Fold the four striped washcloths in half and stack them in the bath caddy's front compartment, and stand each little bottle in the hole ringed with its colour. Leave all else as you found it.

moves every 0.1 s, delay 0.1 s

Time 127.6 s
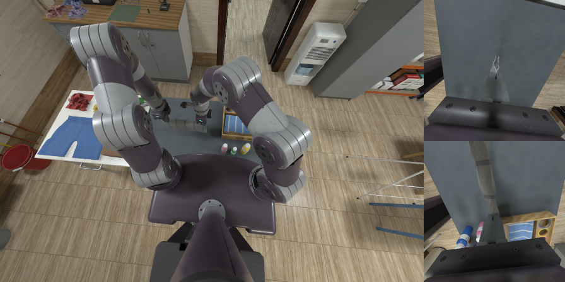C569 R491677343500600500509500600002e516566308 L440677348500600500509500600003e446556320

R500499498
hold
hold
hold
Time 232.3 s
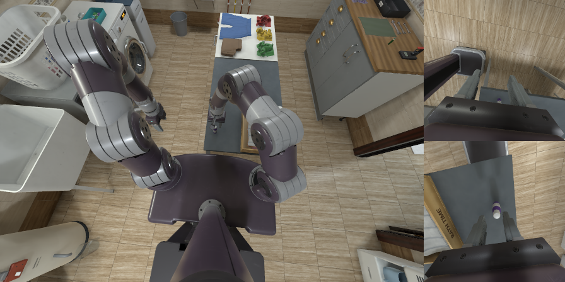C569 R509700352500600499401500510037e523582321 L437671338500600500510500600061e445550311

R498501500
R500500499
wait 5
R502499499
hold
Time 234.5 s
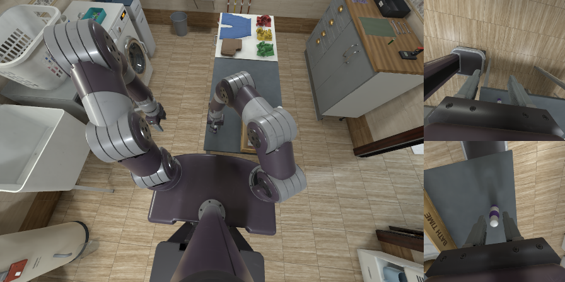C569 R508708352500600500401500510037e522589323 L437671338500600500510500600061e445550311

hold
R500499499501500500497
hold
R501499499500500500497
R501499499500500500497
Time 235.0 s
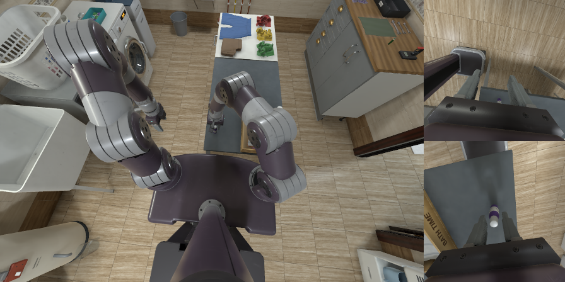C569 R508708352500600500401500510034e521589323 L437671338500600500510500600061e445550311

R501499499500500500497
R501499499500500500497
R501499499500500500497
R501499499500500500497
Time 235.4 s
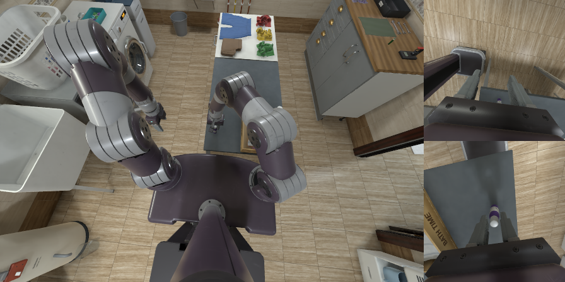C569 R508708352500600500401500510028e522589323 L437671338500600500510500600061e445550311

R501499499500500500497
R501500499500500500497
R501500499500500500497
R500499499500500500497
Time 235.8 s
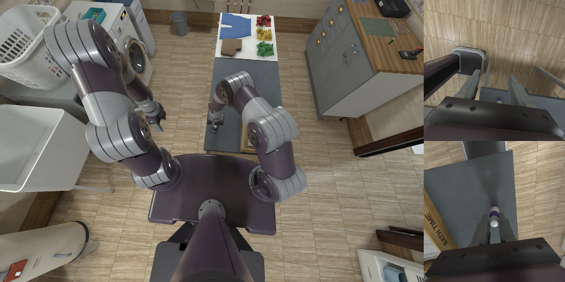C569 R508708352500600500401500510022e522589323 L437671338500600500510500600061e445550311

R500499499500500500497
R501499499500500500497
R501499499500500500497
R501499499500500500497
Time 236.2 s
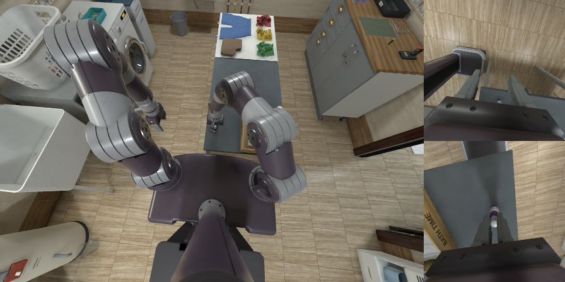C569 R508708352500600500401500510017e521589323 L437671338500600500510500600061e445550311

hold
R501499499501500500497
hold
R501499499500500501497
hold
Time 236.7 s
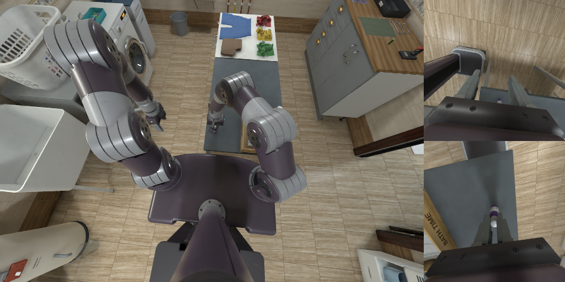C569 R508708352500600500401500510016e521589323 L437671338500600500510500600061e445550311

R501499499500500500500
hold
hold
R500497499
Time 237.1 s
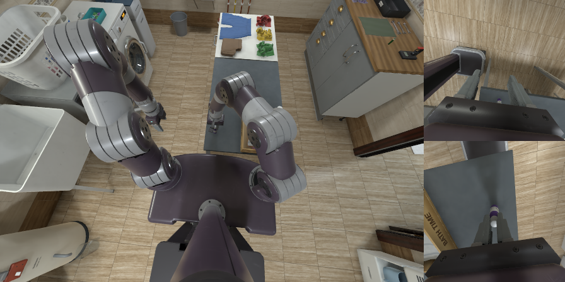C569 R508708352500600500401500510016e522589323 L437671338500600500510500600061e445550311

R501494499
R501490499
R501487499
R501485499
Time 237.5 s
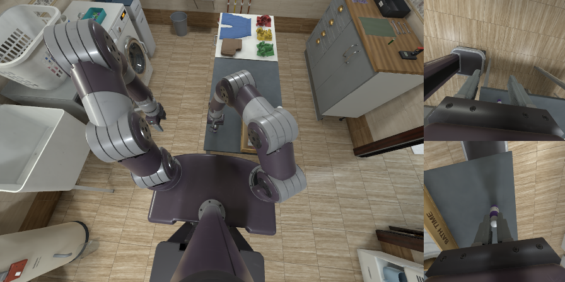C569 R508706352500600500401500510016e522587323 L437671338500600500510500600061e445550311

R502483500
R502482499
R501482499
R502484499
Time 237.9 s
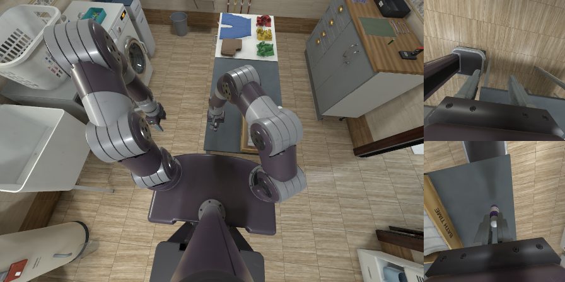C569 R508699352500600500401500510016e523581321 L437671338500600500510500600061e445550311

R503487498
R505488498
R508490497
R512491495
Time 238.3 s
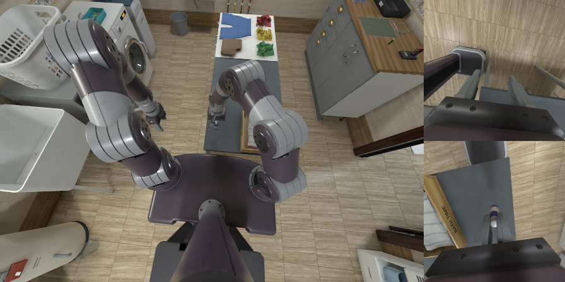C569 R509693352500600500401500510016e524576319 L437671338500600500510500600061e445550311

R516491493
R519493492
R522495491
R524497490
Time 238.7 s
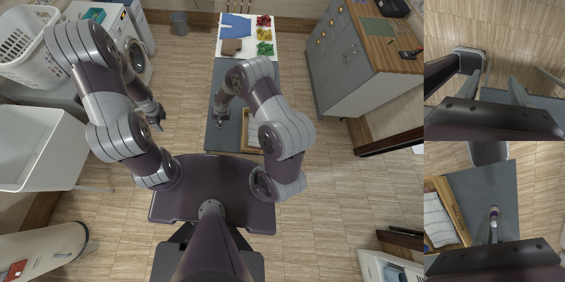C569 R515690350500600500401500510016e529572318 L437671338500600500510500600061e445550311

R527499489
R533500488
R538499486
R542499484
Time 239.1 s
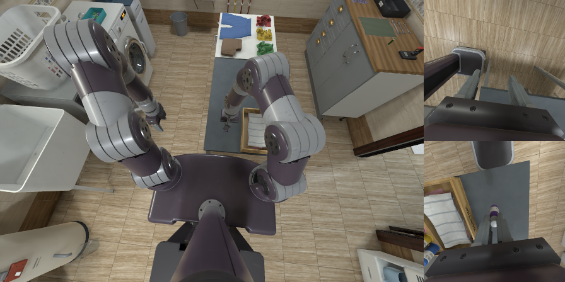C569 R526689346500600500400500510016e536569317 L437671338500600500510500600061e445550311

R546499483
R549499482
R551499481
R552500480
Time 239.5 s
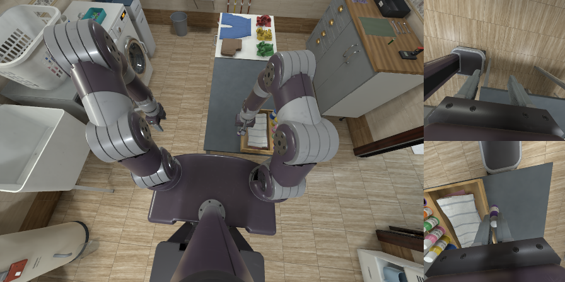C569 R547689339500600501401499510016e549566316 L437671338500600500510500600061e445550311

R551500481
R550499482500500500500
R549499482
R547500483
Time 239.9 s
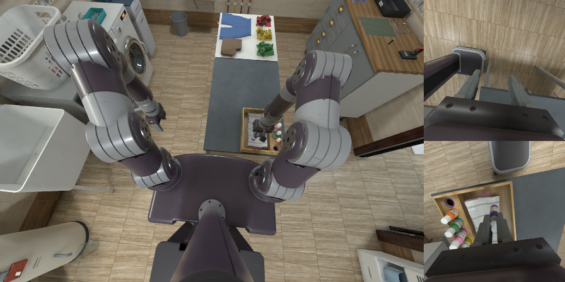C569 R570689330499600501401499510016e565564312 L437671338500600500510500600061e445550311

R544500484
R539499486
R534499488
R527500491
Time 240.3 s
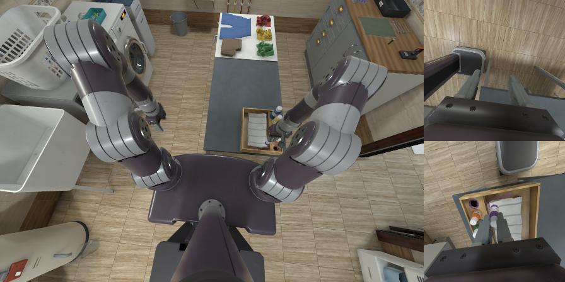C569 R587689324499600501401499510016e579565307 L437671338500600500510500600061e445550311

R521500493
R516500495
R511502496
R509505497
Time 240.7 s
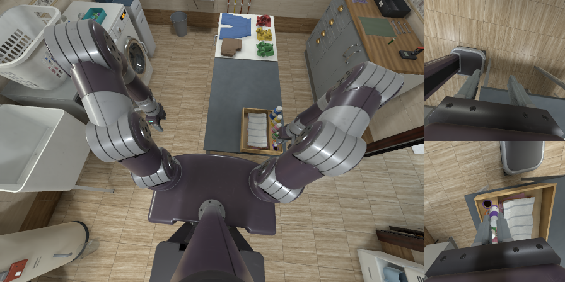C569 R599689321499600500400499510016e586566304 L437671338500600500510500600061e444550311

R508506497
R507507497
R506506497
R505504498
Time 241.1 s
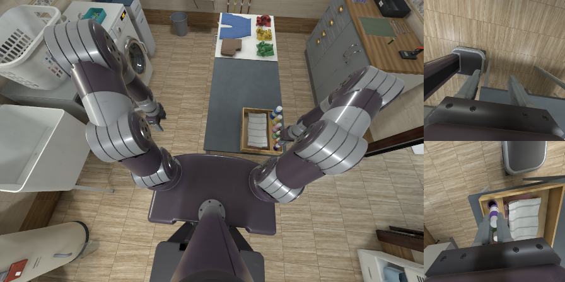C569 R602692320500600500401500510016e589568304 L437671338500600500510500600061e445550311

R503503499
R501501499
hold
hold
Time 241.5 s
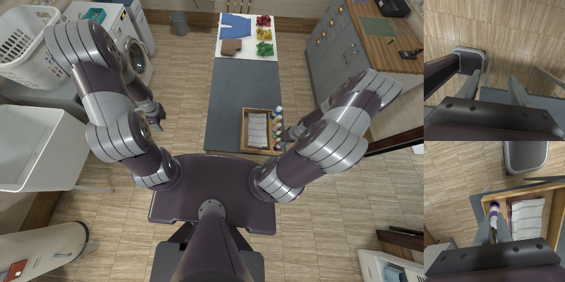C569 R604694319500600500400500510016e590570304 L437671338500600500510500600061e444550311

hold
hold
R498499499
hold
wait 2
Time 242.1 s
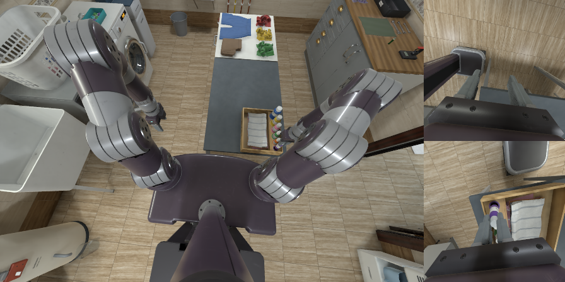C569 R604694319500600500401500510016e590570304 L437671338500600500510500600061e445550311

R500500500
R500501500
R500501499
R500502499
R500503499
